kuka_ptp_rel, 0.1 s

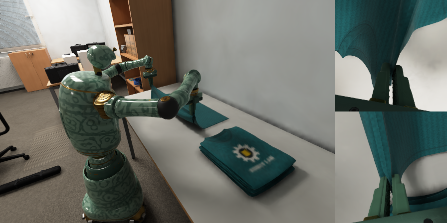R joints 112 55 -89 95 -126 120 -91, 551 -320 145, -1 0 -100, 100 1 -1, 6. L joints 107 53 -81 95 136 -125 -4, 555 303 147, 0 0 -100, -100 0 0, 7. Torso joints 196. Base. Camera 59 -1014 623, 38 79 -48, 88 -47 -9

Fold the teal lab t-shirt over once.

R: PTP_REL {A1 1.08, A2 -1.26, A3 -0.40, A4 -2.27, A5 0.01, A6 0.86, A7 -1.47}
R: GRIP(7.9)
L: PTP_REL {A1 1.01, A2 -1.05, A3 -0.15, A4 -2.15, A5 0.95, A6 -1.07, A7 -0.34}
L: GRIP(7.4)
